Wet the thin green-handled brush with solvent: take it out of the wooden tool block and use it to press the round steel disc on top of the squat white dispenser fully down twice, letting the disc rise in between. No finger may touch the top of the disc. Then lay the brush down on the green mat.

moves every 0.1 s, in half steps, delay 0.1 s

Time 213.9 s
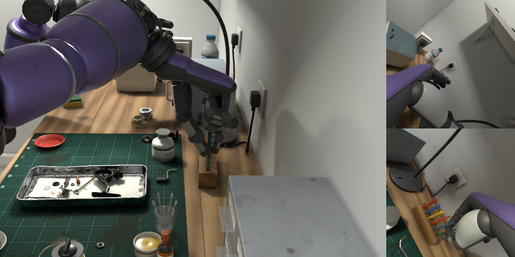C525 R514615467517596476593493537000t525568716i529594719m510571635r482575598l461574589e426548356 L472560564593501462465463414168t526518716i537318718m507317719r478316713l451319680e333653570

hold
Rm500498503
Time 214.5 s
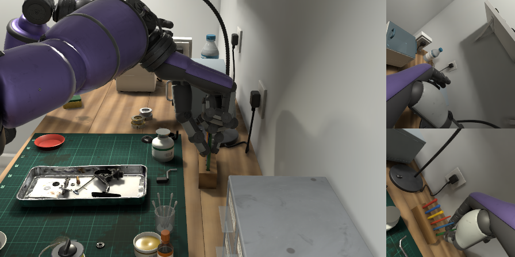C525 R514615467517596476593493537000t525568716i529594719m510569638r482575598l461574589e426548356 L472560564593501462465463414168t526518716i537318718m507317719r478316713l451319680e333653570

hold
Rm500495499
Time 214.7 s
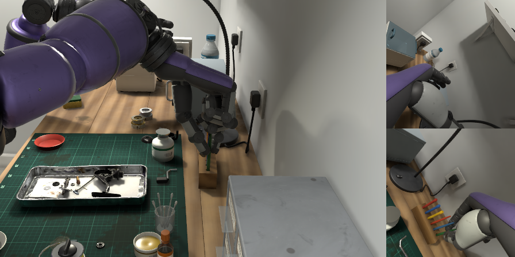C525 R514615467517596476593493537000t525568717i529594719m510565638r482575598l461574589e426548356 L472560564593501462465463414168t526518716i537318718m507317719r478316713l451319680e333653570

Rm500495499
Rm500496500
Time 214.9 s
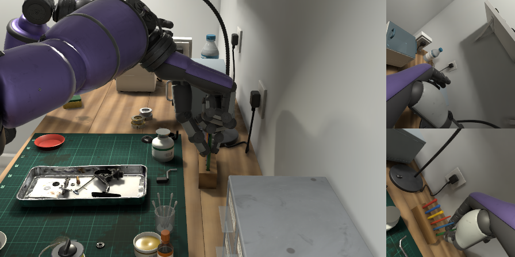C525 R514615467517596476593493537000t525568717i529594719m510562637r482575598l461574589e426548356 L472560564593501462465463414168t526518716i537318718m507317719r478316713l451319680e333653570

Rm500497501
hold
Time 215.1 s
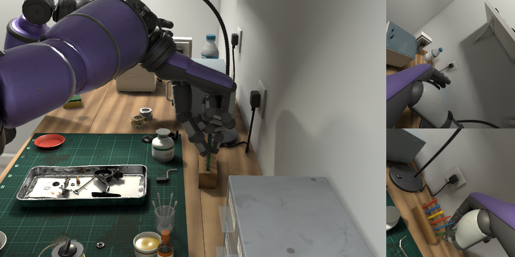C525 R514615467517596476593493537000t525568717i529594719m510560638r482575598l461574589e426548356 L472560564593501462465463414168t526518716i537318718m507317719r478316713l451319680e333653570

hold
hold
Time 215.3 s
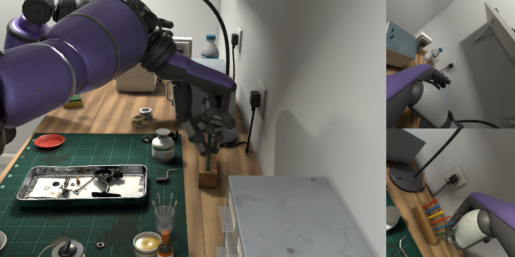C525 R514615467517596476593493537000t525568717i529594719m510560638r482575598l461574589e426548356 L472560564593501462465463414168t526518716i537318718m507317719r478316713l451319680e333653570

Rm500502507
hold
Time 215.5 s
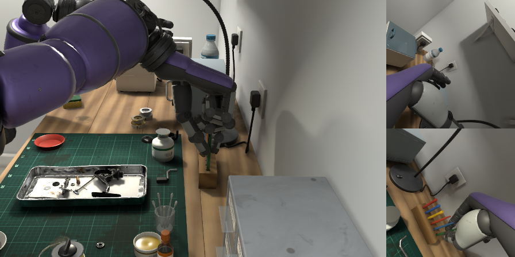C525 R514615467517596476593493537000t525568717i530594719m510560639r482575598l461574589e426548356 L472560564593501462465463414168t526518716i537318718m507317719r478316713l451319680e333653570

Rm500503507
Rm500503507
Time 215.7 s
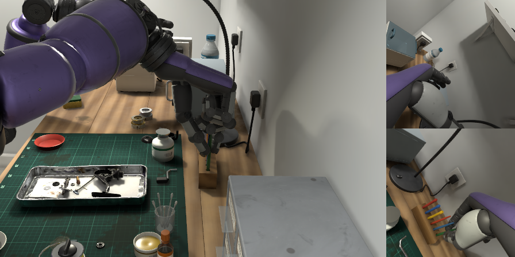C525 R514615467517596476593493537000t526568717i530594719m510561641r482575598l461574589e426548356 L472560564593501462465463414168t526518716i537318718m507317719r478316713l451319680e333653570

Rm500503508
hold
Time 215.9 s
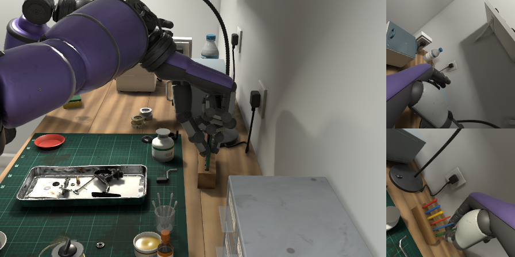C525 R514615467517596476593493537000t526568717i530594719m510561642r482575598l461574589e426548356 L472560564593501462465463414168t526518716i537318718m507317719r478316713l451319680e333653570

Rm500503508
hold
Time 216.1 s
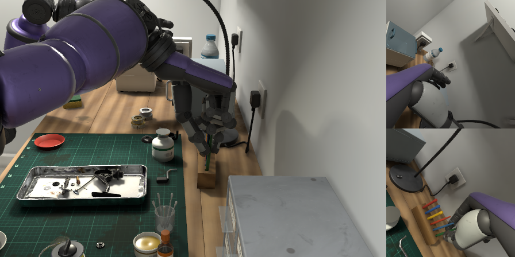C525 R514615467517596476593493537000t526568716i530594719m510561642r482575598l461574589e426548356 L472560564593501462465463414168t526518716i537318718m507317719r478316713l451319680e333653570

hold
Rm499496500
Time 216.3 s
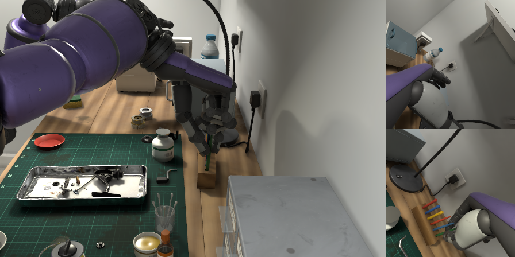C525 R514615467517596476593493537000t526568716i530594719m510561642r482575598l461574589e426548356 L472560564593501462465463414168t526518716i537318718m507317719r478316713l451319680e333653570

Rm499495499
Rm499495499
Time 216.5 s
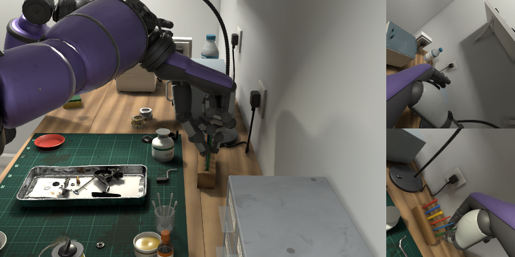C525 R514615467517596476593493537000t526568717i530594719m510559641r482575598l461574589e426548356 L472560564593501462465463414168t526518716i537318718m507317719r478316713l451319680e333653570

Rm499496500
Rm500497501
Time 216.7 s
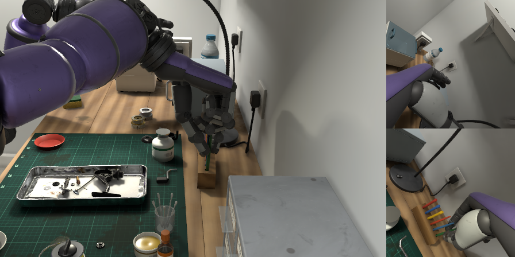C525 R514615467517596476593493537000t526568717i530594719m509558641r482575598l461574589e426548356 L472560564593501462465463414168t526518716i537318718m507317719r478316713l451319680e333653570

Rm501499503
hold
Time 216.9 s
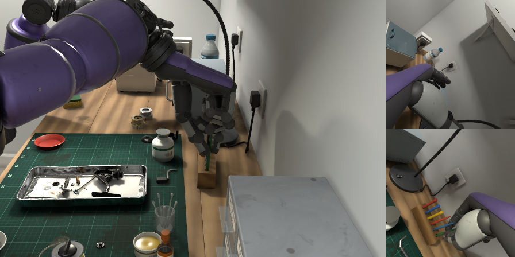C525 R514615467517596476593493537000t526568717i530594719m510557641r482575598l461574589e426548356 L472560564593501462465463414168t526518716i537318718m507317719r478316713l451319680e333653570

hold
hold
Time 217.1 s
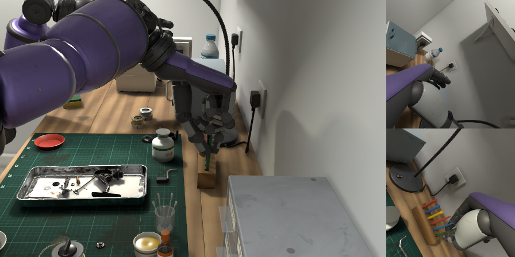C525 R514615467517596476593493537000t526568717i530594719m510557641r482575598l461574589e426548356 L472560564593501462465463414168t526518716i537318718m507317719r478316713l451319680e333653570

R496492500
R498484500
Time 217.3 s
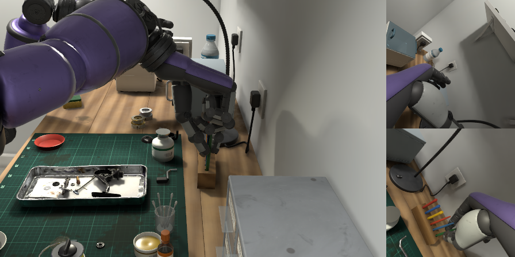C525 R514614467517596476593493537000t526568717i530594719m510557641r482575598l461574589e426548356 L472560564593501462465463414168t526518716i537318718m507317719r478316713l451319680e333653570

R498472502
R498462502
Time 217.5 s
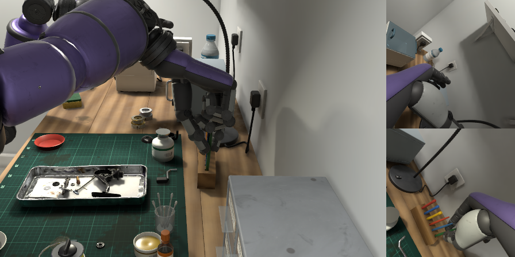C525 R514612467517596476593493537000t526568717i530594719m510557641r482575598l461574589e426546356 L472560564593501462465463414168t526518716i537318718m507317719r478316713l451319680e333653570

R498452502
R496446502e497474518
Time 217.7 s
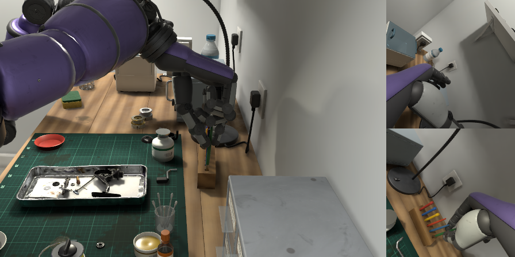C525 R514605468517596476593493537000t526568717i530594719m510557641r482575598l461574589e426544357 L472560564592501462465463414168t526518716i537318718m507317719r478316713l451319680e333653569

R488442501e496450510
R478440503500498498500e498450508
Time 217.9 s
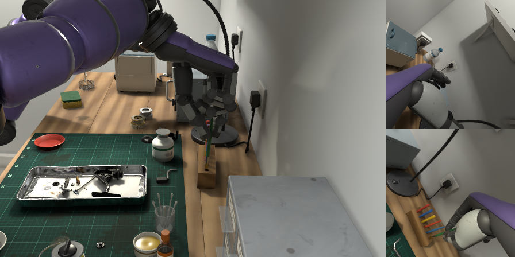C525 R513601468517596476593493537000t526568717i530594719m510557641r482575598l461574589e426538357 L472560564593501462465463414168t526518716i537318718m507317719r478316713l451319680e333652569

R465442510500494498500e498468506
R457454520500490500500
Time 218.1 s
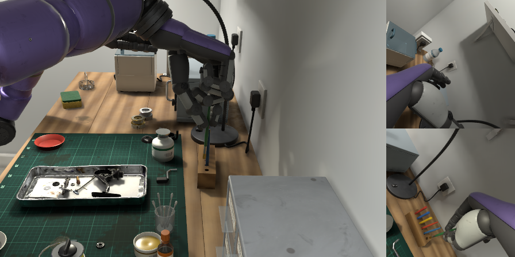C525 R510595469519595477592492539000t526568717i530594719m510557641r482575598l461574589e426533355 L472560564592501462465463414168t526518716i537318718m507317719r478316713l451319680e333653570

R450464534500486500500
R444480547500484500500
